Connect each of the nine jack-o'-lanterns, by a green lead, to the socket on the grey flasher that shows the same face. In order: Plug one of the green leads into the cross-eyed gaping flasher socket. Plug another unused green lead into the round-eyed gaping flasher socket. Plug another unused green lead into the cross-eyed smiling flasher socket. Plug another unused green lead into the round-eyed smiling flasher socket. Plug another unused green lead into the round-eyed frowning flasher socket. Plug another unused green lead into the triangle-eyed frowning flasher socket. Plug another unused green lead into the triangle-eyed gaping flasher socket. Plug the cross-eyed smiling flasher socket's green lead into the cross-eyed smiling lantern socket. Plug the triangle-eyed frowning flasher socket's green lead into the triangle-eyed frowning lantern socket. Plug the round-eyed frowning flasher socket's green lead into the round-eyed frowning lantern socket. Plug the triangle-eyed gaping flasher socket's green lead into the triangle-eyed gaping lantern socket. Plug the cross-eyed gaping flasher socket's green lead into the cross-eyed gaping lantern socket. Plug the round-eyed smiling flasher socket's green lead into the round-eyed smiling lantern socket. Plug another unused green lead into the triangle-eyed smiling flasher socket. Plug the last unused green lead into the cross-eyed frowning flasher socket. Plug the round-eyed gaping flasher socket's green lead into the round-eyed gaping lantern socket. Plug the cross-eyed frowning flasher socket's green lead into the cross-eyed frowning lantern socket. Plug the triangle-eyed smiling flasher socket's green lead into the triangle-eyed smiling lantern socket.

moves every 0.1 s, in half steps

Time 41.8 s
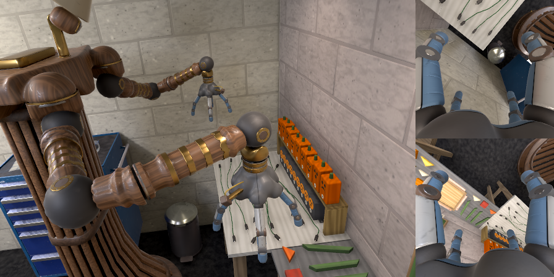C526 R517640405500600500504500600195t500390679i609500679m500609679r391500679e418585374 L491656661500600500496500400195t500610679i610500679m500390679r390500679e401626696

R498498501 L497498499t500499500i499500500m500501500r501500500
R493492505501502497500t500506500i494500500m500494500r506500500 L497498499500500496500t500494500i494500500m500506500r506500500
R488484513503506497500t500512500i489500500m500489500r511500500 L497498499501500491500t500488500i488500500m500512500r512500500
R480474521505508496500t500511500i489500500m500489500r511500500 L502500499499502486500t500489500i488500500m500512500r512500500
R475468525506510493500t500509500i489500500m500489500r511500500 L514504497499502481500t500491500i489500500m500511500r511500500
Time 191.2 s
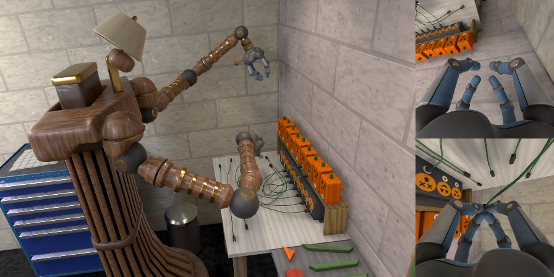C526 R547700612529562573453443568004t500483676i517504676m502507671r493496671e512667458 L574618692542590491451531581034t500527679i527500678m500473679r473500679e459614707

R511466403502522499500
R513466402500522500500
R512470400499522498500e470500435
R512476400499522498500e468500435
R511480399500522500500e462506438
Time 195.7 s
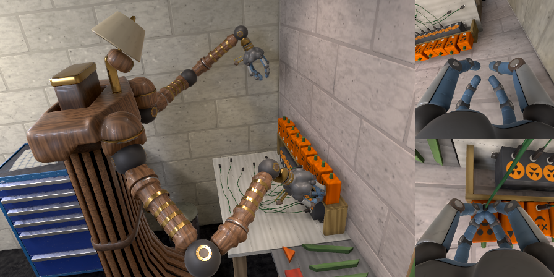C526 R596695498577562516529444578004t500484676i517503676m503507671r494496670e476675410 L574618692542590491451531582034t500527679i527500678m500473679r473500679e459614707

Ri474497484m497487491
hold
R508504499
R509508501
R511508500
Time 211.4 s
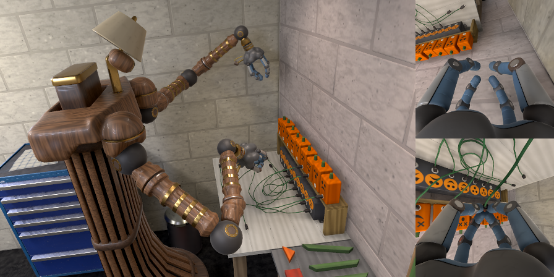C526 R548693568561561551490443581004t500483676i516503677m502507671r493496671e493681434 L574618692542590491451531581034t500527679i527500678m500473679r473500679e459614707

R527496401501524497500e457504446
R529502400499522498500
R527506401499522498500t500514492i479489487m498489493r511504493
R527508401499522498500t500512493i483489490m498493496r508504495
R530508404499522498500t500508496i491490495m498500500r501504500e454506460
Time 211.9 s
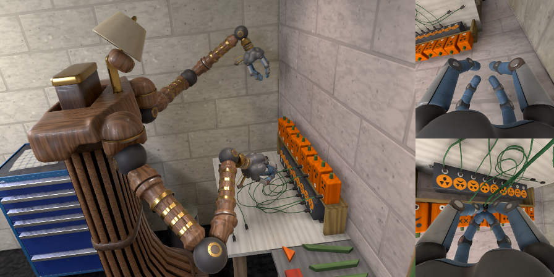C526 R556694540572559537506442582004t500483676i517503677m502507671r493497671e479684419 L574618692542590491451531581034t500527679i527500678m500473679r473500679e459614707

R538508407499522498500t500507497i492490496m498501501r500503501e461502466
R553508416499522498500e475502480
R564506429499522498500t500508496i491491495e491500495
R571504450499520498500t500509495i489491494m498497498r503502498e513498510
R572502469499518498500e528498521
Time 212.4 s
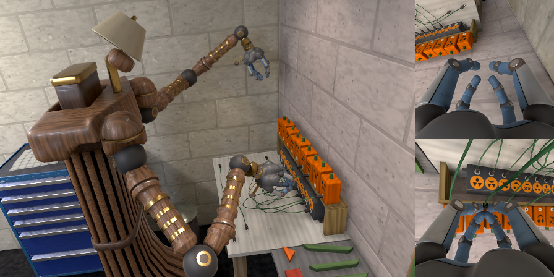C526 R573696519578558522521442579008t500482677i518502678m502510673r491498673e473684414 L574618692542590491451531581034t500527679i527500678m500473679r473500679e459614707

R564500487499516498500t500511494i486491492m498494496r506502496e537496528
R553498498499512498500t499512493i483491490m498491495r509502494e535496527
R539496501t499514491i480490488m498489493r511502492e528494521
R526498500501502497500t499516490i478490486m498487491r513503491e518494512
R513498499t499515491i480490487m498489493r511503493e509498507
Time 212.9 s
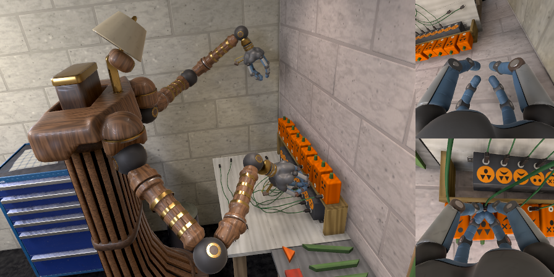C526 R587696518580558514528442577005t500483676i517503677m502507672r493497672e481682419 L574618692542590491451531581034t500527679i527500678m500473679r473500679e459614707

R502498499t500509495i489490494m498498499r503503499e505500507
Rt500507496i492491496m497501501r500503501
Rr500503500
hold
R497498499500500500500i490491495m498498499
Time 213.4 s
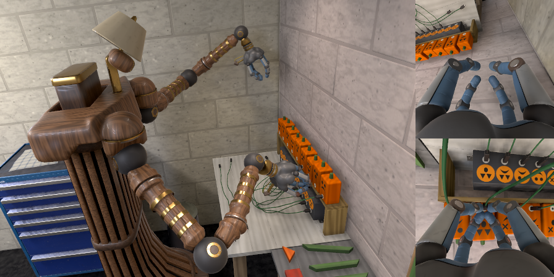C526 R587696518581557515527442577008t500483677i518503678m502510673r491498673e481683420 L574618692542590491451531581034t500527679i527500678m500473679r473500679e459614707

hold
hold
hold
hold
hold
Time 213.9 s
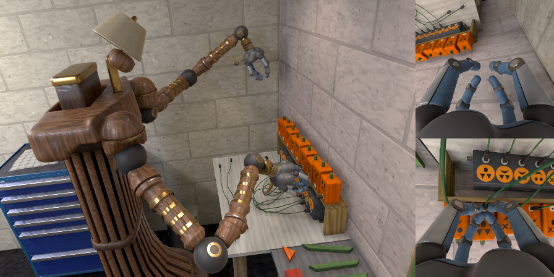C526 R587696518581557514527442577008t500483677i518503678m501510673r490498673e481682420 L574618692542590491451531581034t500527679i527500678m500473679r473500679e459614707

R510496498500504504500
R521494498500506511500
R520496501
R513496499
R509498496
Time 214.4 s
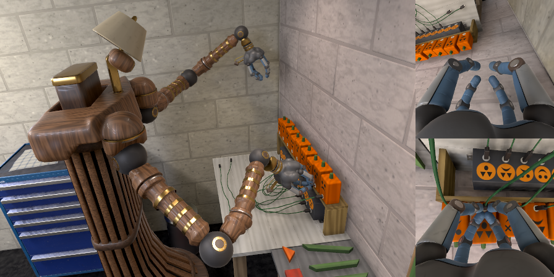C526 R591695518578561512532444576008t500483677i518502678m501510673r490498673e486680423 L574618692542590491451531581034t500527679i527500678m500473679r473500679e459614707

R509498496
R512498497i488491493m499496498r504502498
R514500499t499510494i485491491m499493496r507502496
R523502497t499512493i482491489m498491494r509502494
R526502496t499514492i480491487m498489492r511502492
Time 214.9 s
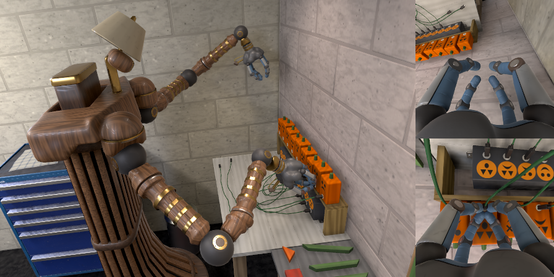C526 R594695518578562512532444576006t500483676i518502677m502509673r492497673e487679423 L574618692542590491451531581034t500527679i527500678m500473679r473500679e459614707

R522502496t499515491i477491485m498487491r513503491
R517502493499502498500t500515491i474498483m498485490r515503490
hold
hold
R507498495
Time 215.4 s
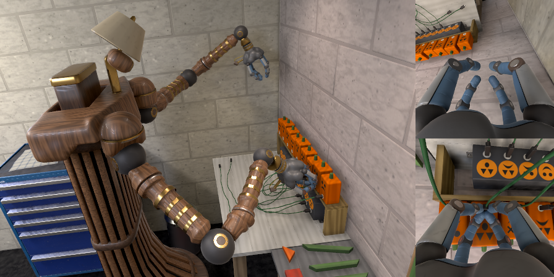C526 R595696518577562512533444576003t500484675i517504676m503507671r493497671e488679424 L574618692542590491451531581034t500527679i527500678m500473679r473500679e459614707

R499496496
R495496498
R490496497
hold
hold
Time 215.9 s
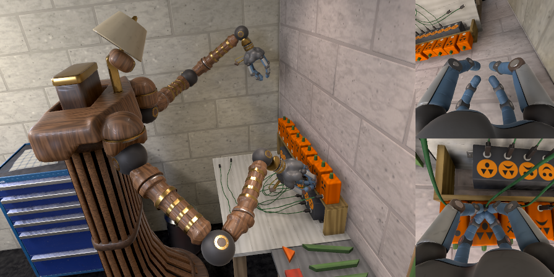C526 R594696518578562512533444576003t500484675i517504676m503507671r493497671e487679424 L575618692542590491451531581034t500527679i527500678m500473679r473500679e459614707

hold
hold
R497498499t500511494i480496488m498489493r511502493
R499498498t500504498i493499497m499496498r504501498
Rt500499500i501500500m500501500r499500500
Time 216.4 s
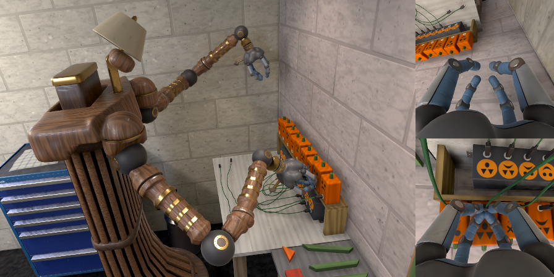C526 R594695518578561512533444576004t500484676i517505677m503507672r493497672e487680424 L574618692542590491451531581034t500527679i527500678m500473679r473500679e459614707

Rt500499500m500501500r499500500
R497496497t500498499i501500499m500501499r498500499
R492492497t500498499i501499499m500502499r498500499e503492497
R486484497t500495501i505497500m499511503r489502503e504488494
R478474498t500494502i506496501m498513505r487502505
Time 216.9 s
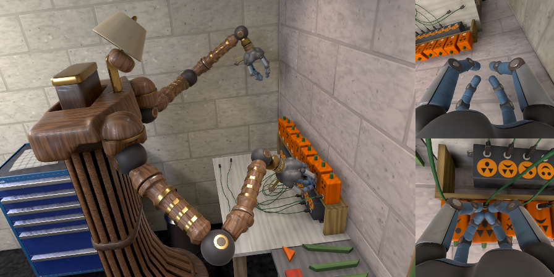C526 R593694518578561512533444576013t500480676i521504677m503512672r488497672e487678423 L574618692542590491451531581034t500527679i527500678m500473679r473500679e459614707

R463464504500496500500
R447458513500490500500t500497501m498508503r492501503
R432460525501482502500t500498501i502499501m499505503r494501503
R422464536501474502500t500498501m499504502e492484480
R419474552501470502500m500503502e496484484
